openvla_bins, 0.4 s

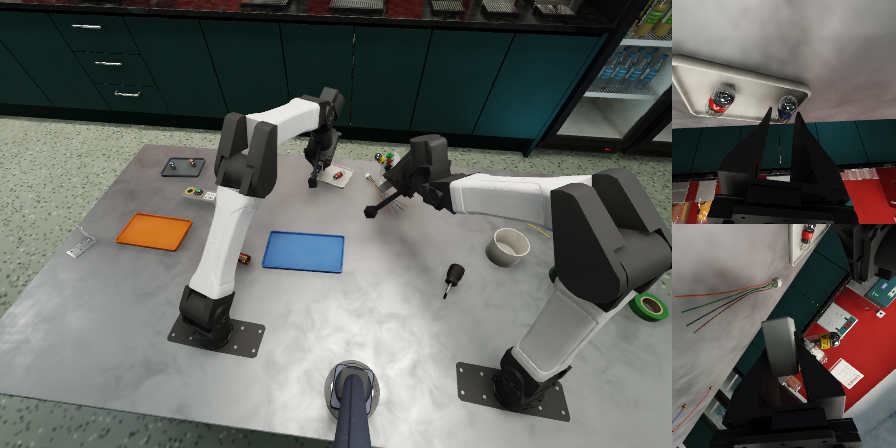R 138 -119 761, -12 -39 91, -70 -62 -35, 24. L -52 -178 906, 0 16 99, -95 -31 5, 29. Camera 1488, 0 -61 -79

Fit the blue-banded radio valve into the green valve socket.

128 128 128 128 128 128 46 126 130 131 127 127 127 97
